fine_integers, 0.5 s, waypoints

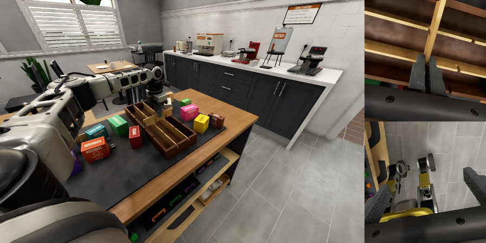R 291 -179 266, 0 0 -100, 0 -100 0, 110. L 501 474 116, 2 0 -100, -23 -97 0, 4. Base. Head 35 35. Camera 112 51 471, 66 47 -58, 58 -81 0
29127,-17881,26585,-31394,7,3,11000,50132,47410,11584,31178,-3707,322,385,0,0,0,6181,6191

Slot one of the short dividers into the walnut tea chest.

29143,-17847,26592,-31395,7,4,11000,50139,47588,10117,31124,-4113,323,235,1,-5,-3,6176,6192
